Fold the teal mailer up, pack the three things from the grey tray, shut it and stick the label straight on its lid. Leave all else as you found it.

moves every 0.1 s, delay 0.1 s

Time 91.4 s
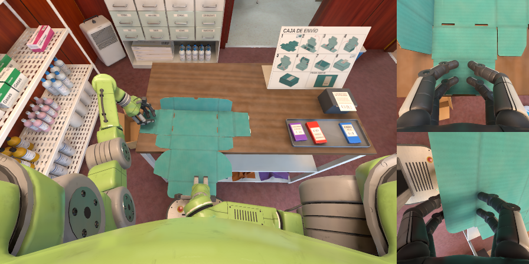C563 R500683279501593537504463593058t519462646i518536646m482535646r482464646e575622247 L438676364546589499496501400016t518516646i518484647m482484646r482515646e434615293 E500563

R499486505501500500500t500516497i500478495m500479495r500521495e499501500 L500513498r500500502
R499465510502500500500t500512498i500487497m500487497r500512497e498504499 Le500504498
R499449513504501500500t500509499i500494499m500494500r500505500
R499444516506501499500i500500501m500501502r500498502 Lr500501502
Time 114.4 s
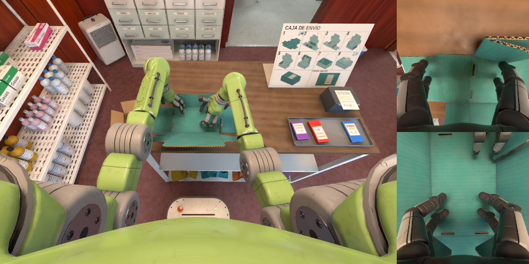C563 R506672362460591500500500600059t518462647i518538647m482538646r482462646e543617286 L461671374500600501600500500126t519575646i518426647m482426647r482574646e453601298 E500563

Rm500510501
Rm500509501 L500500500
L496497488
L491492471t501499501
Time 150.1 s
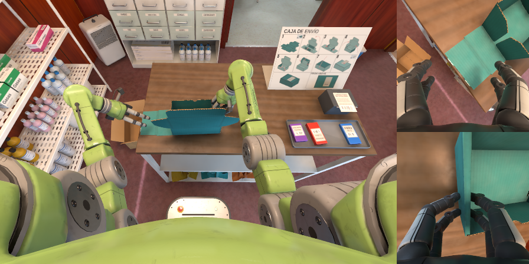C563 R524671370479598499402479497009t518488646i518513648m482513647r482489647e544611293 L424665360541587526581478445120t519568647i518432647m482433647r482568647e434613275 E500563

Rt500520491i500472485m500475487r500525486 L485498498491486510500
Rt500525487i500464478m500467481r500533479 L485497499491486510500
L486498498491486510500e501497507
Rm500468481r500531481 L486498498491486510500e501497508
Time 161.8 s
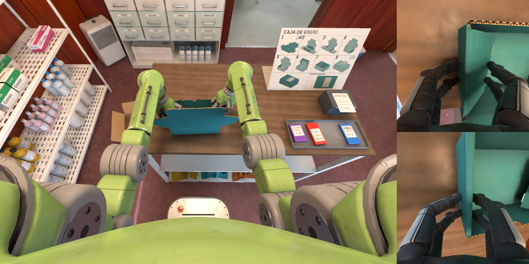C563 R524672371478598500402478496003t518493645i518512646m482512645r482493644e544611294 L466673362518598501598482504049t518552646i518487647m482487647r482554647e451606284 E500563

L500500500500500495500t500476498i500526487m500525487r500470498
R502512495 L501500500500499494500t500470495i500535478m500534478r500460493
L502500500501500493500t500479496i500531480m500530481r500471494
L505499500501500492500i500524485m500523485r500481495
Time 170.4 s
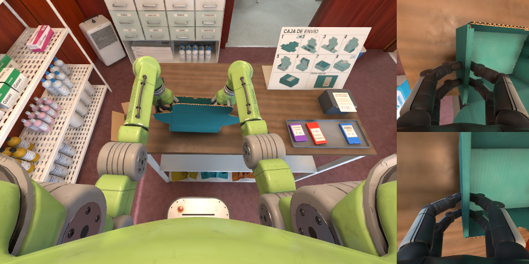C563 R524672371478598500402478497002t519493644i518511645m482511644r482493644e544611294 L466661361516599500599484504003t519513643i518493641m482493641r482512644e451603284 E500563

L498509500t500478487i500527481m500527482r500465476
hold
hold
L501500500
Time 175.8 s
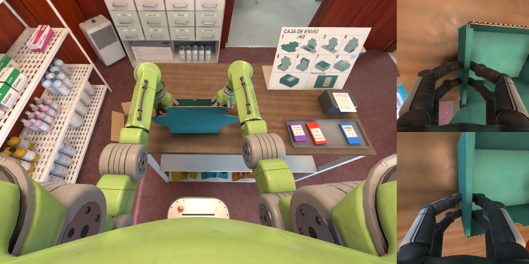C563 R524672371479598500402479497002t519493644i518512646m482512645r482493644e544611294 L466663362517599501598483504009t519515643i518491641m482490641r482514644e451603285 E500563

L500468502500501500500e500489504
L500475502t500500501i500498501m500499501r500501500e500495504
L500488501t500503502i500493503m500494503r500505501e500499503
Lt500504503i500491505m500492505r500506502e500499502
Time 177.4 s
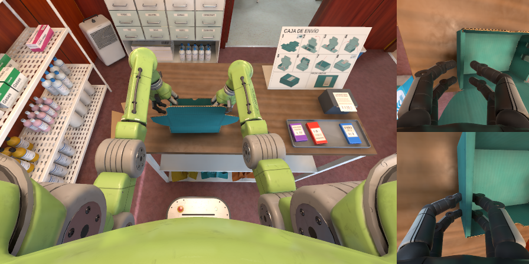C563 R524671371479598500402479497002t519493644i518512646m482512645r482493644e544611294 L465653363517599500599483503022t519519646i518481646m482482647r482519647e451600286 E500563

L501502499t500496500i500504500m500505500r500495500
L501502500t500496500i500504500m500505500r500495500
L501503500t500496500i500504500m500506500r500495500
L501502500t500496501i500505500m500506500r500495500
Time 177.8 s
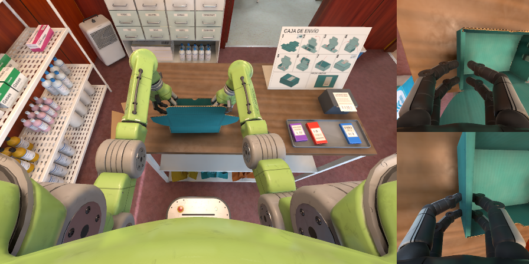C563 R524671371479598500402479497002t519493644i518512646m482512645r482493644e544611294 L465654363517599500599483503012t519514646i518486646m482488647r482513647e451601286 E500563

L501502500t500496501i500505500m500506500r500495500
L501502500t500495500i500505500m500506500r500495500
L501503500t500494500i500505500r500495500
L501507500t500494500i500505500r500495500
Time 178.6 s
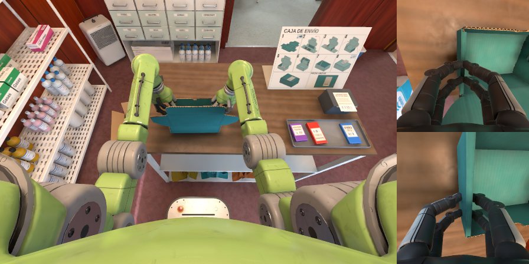C563 R524671371479598500402479497002t519494644i518512646m482512645r482493644e544611294 L465659363517599500599483503000t519505646i518494646m482495647r482505646e451603286 E500563

L502508500t500484491i500524486m500528484r500474485
L502509499t500491495i500514493m500518491r500484492
L502511499t500499499i500504498m500507497r500495497
L502512499t500499499i500502499m500506498r500496498
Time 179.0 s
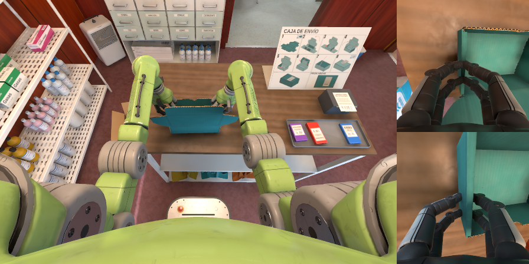C563 R524671372479598500402479497002t519494644i518512646m482512645r482493644e544611295 L465660363517599501599483503000t519506646i518494646m482496646r482506646e451603287 E500563

Lt500487493i500519490m500522488r500479489
Lt500474484i500534476m500537474r500463475
Lt500469478i500541467m500544464r500456465
L503510499m500543465
L503506499t500482488i500528481m500531479r500469479
L503502499t500506498i500499497m500500496r500498496
Lt500524502i500477502m500477501r500521501
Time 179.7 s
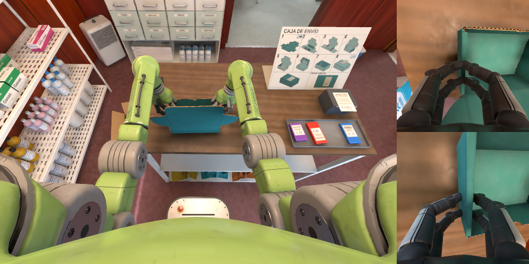C563 R524671371479598500402479497002t519494644i518512646m482512645r482493644e544611295 L465660363517599500599483503000t519505645i518496645m482496646r482506645e451603286 E500563

L502501500t500523502i500475502m500475501r500524501
Li500476503m500476503r500520502
Li500489501m500488501
Lm500496500
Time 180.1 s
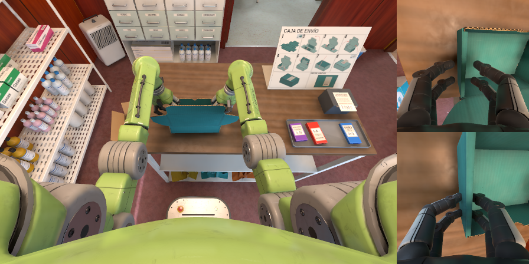C563 R524671371479598500402479497002t519494644i518512646m482512645r482493644e544611294 L465660363517599500599483503041t519529646i518472646m482472646r482528646e451603286 E500563

L501496500
L501477500
L500458500e500486503
L495454500502503501500e498488503
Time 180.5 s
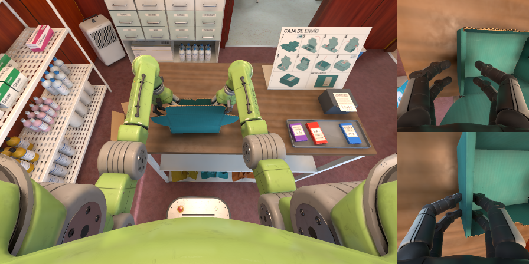C563 R524671371479598500402479497002t519494644i518512646m482512645r482493644e544611294 L466654362517599501599483503044t519529646i518470647m482470646r482529646e451600286 E500563

L488464501503507501500e496489501
L478482501505512501500
R501510496 L470498501506516501500
R501505496 L467507500507517502500
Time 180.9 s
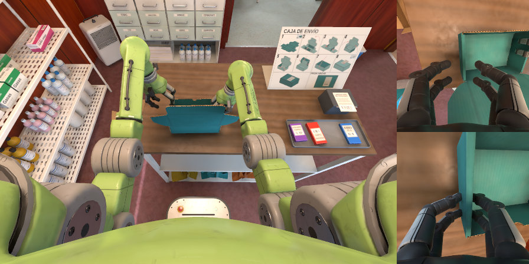C563 R524672371479598500402479497002t519494644i518512646m482512645r482493644e544611294 L459643363516599505598484490044t519529646i518470647m482470646r482529646e448599285 E500563

R503500495499501499500 L467506501508517502500
R508497487499508500500 L468506501508518502500
R513495479500515500500 L468506499508518502500
R515494475501519500500 L468504497509518502500
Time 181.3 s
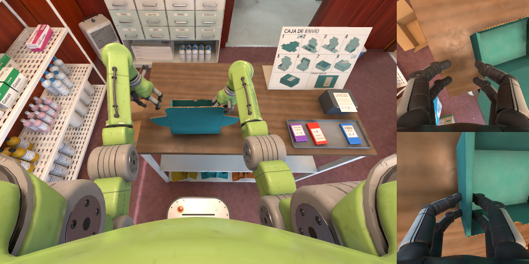C563 R526671367479598500402479504002t519493644i518512646m482512645r482493644e545612287 L445646363516598511593489464044t519529646i518470647m482470646r482529646e444604280 E500563

R514496475500520500500 L468503496509517502500
R511498476500520501500 L469502496509517502500
R510500478499520500500 L471501495508517502500
R509500478499520500500e501500487 L475499494508518502500e492511495
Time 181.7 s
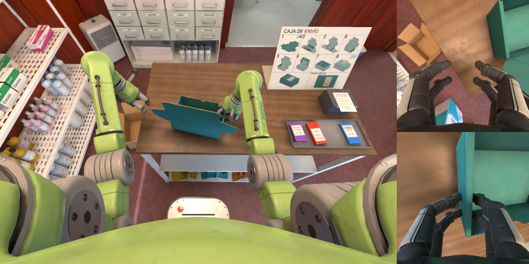C563 R531669358480598508407479531002t519493644i518512646m482512645r482493644e547614275 L432647363518596520581497441044t519529646i518470647m482470646r482529646e440609279 E500563

R508500478499520500500e502503472 L477498492508518502500e495507498
R507500477500520501500e501502483 L478496490509518502500e493508493
R506500477500520501500 L479494488509517502500
R504500478500520500500 L479495488508517502500
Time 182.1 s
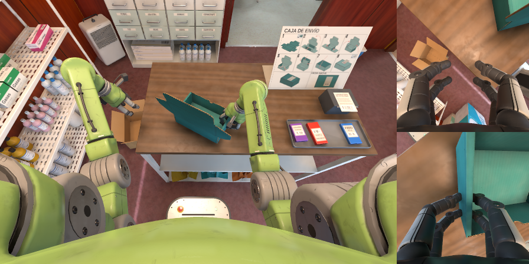C563 R534669349483598512420479557002t519493644i518512646m482512645r482493644e547614263 L422645359521594526563507423044t519529646i518470647m482470646r482529646e437611275 E500563

R502500479500520500500 L478494489508517501500
R500500481500519500500 L478495489508518501500
R499500482500519500500 L478495489508518502500
R499500483500520500500 L479494489508518502500
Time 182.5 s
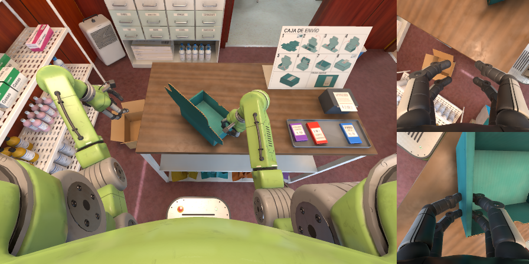C563 R535669341488598516439480577002t519493644i518512646m482512645r482493644e547613253 L413643356527591531542518411044t519529646i518470647m482470646r482529646e433612274 E500563

R498500484500520501500 L479494489508517502500
R497499485500520501500 L478494488508517502500
R496499486500520500500 L478494488508517502500
R495500487500520500500 L478494489508518501500
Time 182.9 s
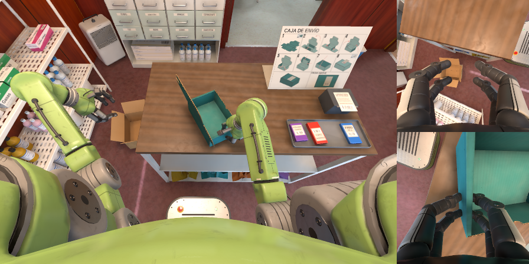C563 R534669335493598519464480591002t519493644i518512646m482512645r482493644e548612246 L404640351532588535518530406044t519529646i518470647m482470646r482529646e429611273 E500563

R495500489500519500500 L480495490507516501500
R494500490500519501500 L487496493505510501500
R494500491501520501500 L496498497502504501500
R494500493501520500500
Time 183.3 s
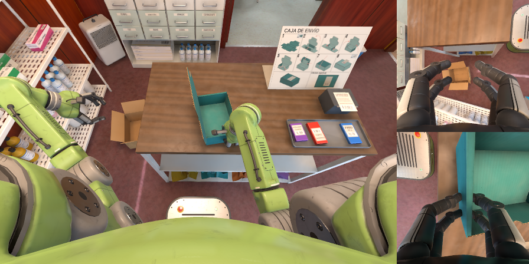C563 R532669331498598520491480597002t519493644i518512646m482512645r482493644e549610243 L398639348538585536500538408044t519529646i518470647m482470646r482529646e425610274 E500563

R493500494500520500500
R493499496500520500500
R493499497500518501500
R496499499501512501500
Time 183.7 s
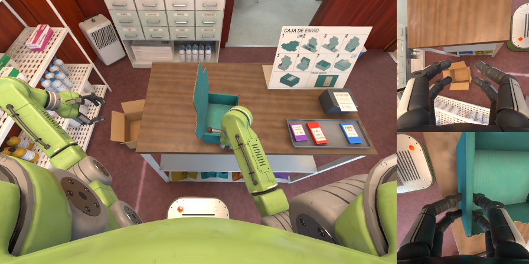C563 R529669330505598520519479596002t519493644i518512646m482512645r482493644e549609244 L398639348538586535500538408044t519529646i518470647m482470646r482529646e425610274 E500563

hold
R500499499
hold
Re499526503
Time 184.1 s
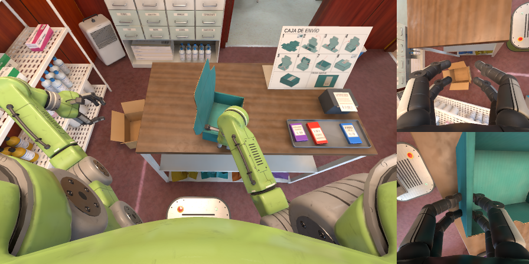C563 R528669329505598520526479594002t519493644i518512646m482512645r482493644e549609244 L398639348538586535500538408044t519529646i518470647m482470646r482529646e425610274 E500563

Re499526503
R502499499
R503498498 L501499498
R503498498
Re499526502
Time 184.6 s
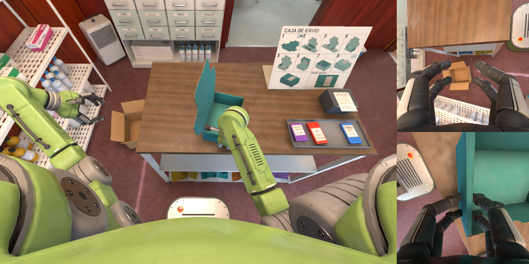C563 R528669329505598520526479594002t519493644i518512646m482512645r482493644e550609243 L398639348538586535500538408044t519529646i518470647m482470646r482529646e425610273 E500563

R501499499
Ri500455466m500458470r500539471e499526503
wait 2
R500499499500501499500e500495502
R498499500500508500500
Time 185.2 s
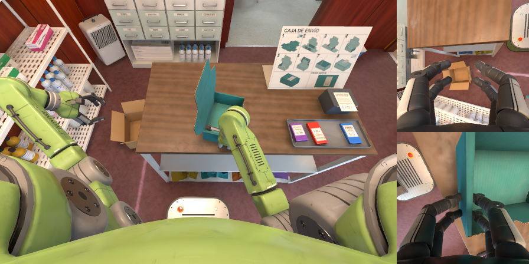C563 R529669329506598520526479594002t519493644i518512646m482512645r482493644e550609243 L398639348538586535500538408044t519529646i518470647m482470646r482529646e425610273 E500563

R495499501501516500500
R493500502501519500500
R493499503501520500500
R494499505500520500500
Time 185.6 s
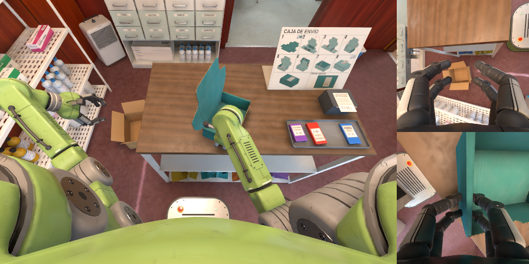C563 R526669330511598518548479585002t519493644i518512646m482512645r482493644e548609247 L398640348538586535500538408044t519529646i518470647m482470646r482529646e425611273 E500563

R495499506500520500500
R495499508501520501500
R495499509501520501500
R497499510501520500500
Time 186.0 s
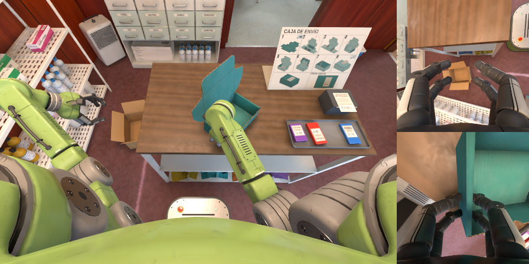C563 R524670333515598514571480568002t519493644i518512646m482512645r482493644e546608254 L398640348538586535500538408044t519529646i518470647m482470646r482529646e425610273 E500563

R498499512501520500500
R499499513500519500500
R499499514500519500500
R500500514501520500500
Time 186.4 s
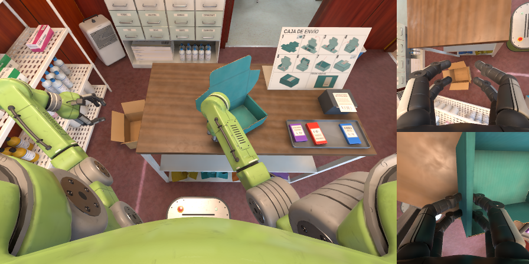C563 R523670339518598509587480545002t519493644i518512646m482512645r482493644e542607262 L398640348538586535500538408044t519529646i518470647m482470646r482529646e425610273 E500563

R502501514501520500500
R503503515501520500500
R504504516501518500500
R503503510501512500500
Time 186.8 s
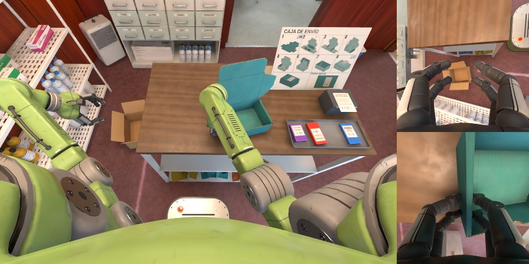C563 R524671345520598504596479519002t519493644i518512646m482512645r482493644e539606271 L398640348538586535500538408044t519529646i518470647m482470646r482529646e425610273 E500563

R502501503
Re500518501
Re500518501 L501498498
R501499499
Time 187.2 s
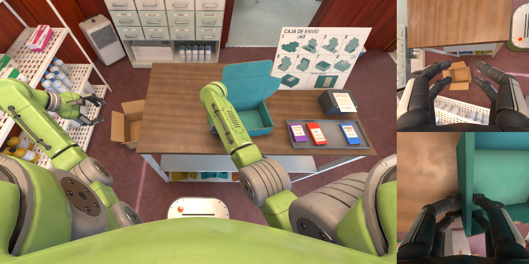C563 R524671346520598503597479515002t519493644i518512646m482512645r482493644e539606272 L398640348538586535500538408044t519529646i518470647m482470646r482529646e425610273 E500563

hold
R501500500499500500500t500516492i500474486m500476488r500522488
Rt500499500i500499500m500499500r500501500
Ri500501500m500501500r500499500
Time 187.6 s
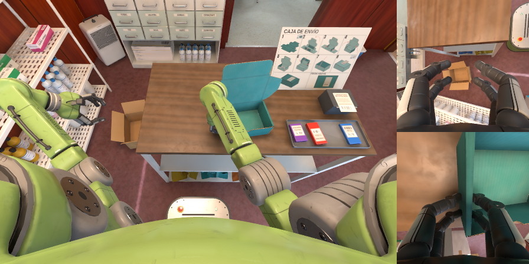C563 R524671346520598503597479515004t519492645i518512647m482513646r482492645e539605272 L398640348538586535500538408044t519529646i518470647m482470646r482529646e425610273 E500563

Rt500499500i500501500m500501500
Rt500499499i500501499m500501499r500499499
Rt500498500i500501500m500502500r500498500
Rt500489501i500508500m500509500r500489501
Rt500483501i500516499m500516500r500481501
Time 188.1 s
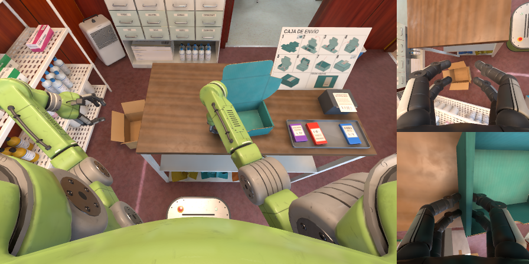C563 R524671346520598503597479515010t519489645i518515647m482516646r482489645e539605272 L398640348538586535500538408044t519529646i518470647m482470646r482529646e425610273 E500563

Rt500484501i500514499m500514500r500483501
Ri500509500m500507501
Rt500496501
hold
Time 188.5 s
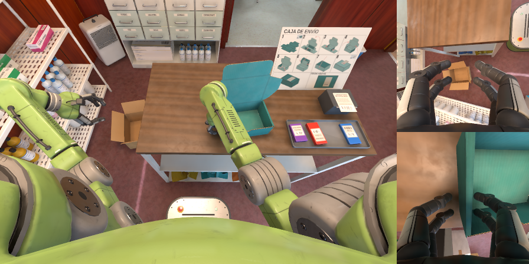C563 R524672346520598503597479515042t519471646i518530646m482530646r482471646e539605272 L398640348538586535500538408044t519529646i518470647m482470646r482529646e425610273 E500563

hold
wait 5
R501488499e500499500
R501468499e500498500
R500454499503500500500
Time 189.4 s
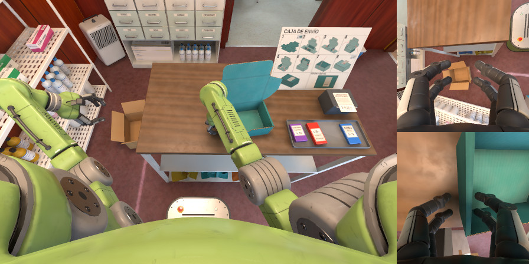C563 R524668346520598503597479516044t519470647i518530647m482530647r482471646e539605272 L398640348538586535500538408044t519529646i518470647m482470646r482529646e425610273 E500563

R500451498508500500500
R501452497512500500500
R501454497515500500500
R501455497517500500500 L501499499
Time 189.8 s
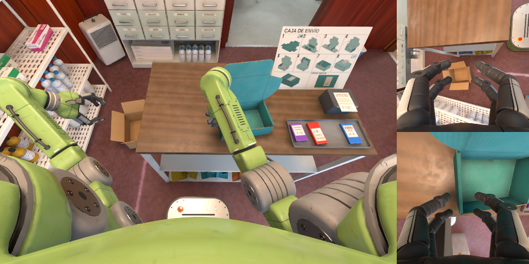C563 R524648346520597516597478513044t519470647i518530647m482530647r482471646e541605266 L398639348538586535500538408044t519529646i518470647m482470646r482529646e425610273 E500563

R501456497518501501500
R502465498514501500500
R502482499507500500500
hold
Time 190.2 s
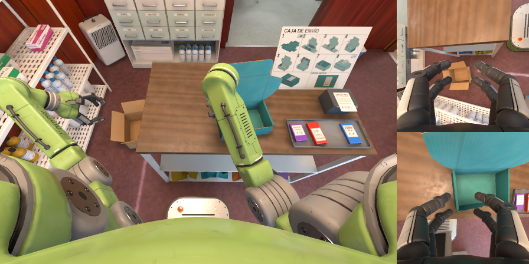C563 R524632346520591536597476507044t519470647i518530647m482530647r482471646e542607260 L398639348538586535500538408044t519529646i518470647m482470646r482529646e425610274 E500563

R501500499
hold
B499498501
B497491503
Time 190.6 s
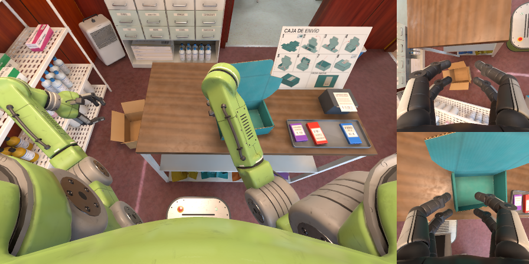C563 R524632346520591536597476508044t519470647i518530647m482530647r482471646e542607260 L398639348538586535500538408044t519529646i518470647m482470646r482529646e425610273 E500563

B493481506
B489471509
B485462512
B482454515
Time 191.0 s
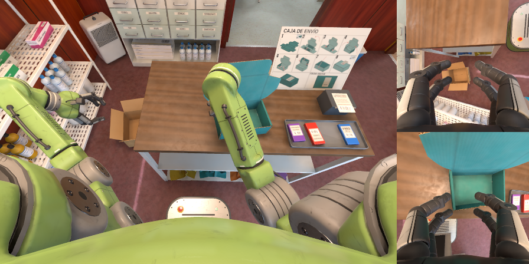C563 R525632346520591536597476508044t519470647i518530647m482530647r482471646e547607258 L399639348538586535500538407044t519529646i518470647m482470646r482529646e430610271 E500563

B479446517
B478441519
R500500500 B476436520
B475434521
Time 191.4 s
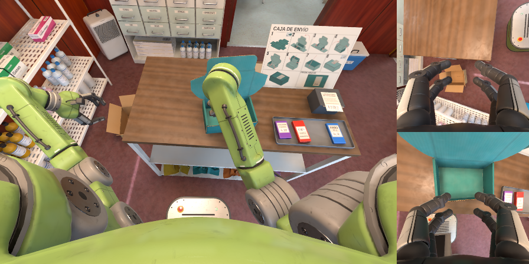C563 R525632346520591536597476508044t519470647i518530647m482530647r482471646e546607259 L398639348538586535500538408044t519529646i518470647m482470646r482529646e429610272 E500563

B475433522
B476433522
B476435521
B477439519
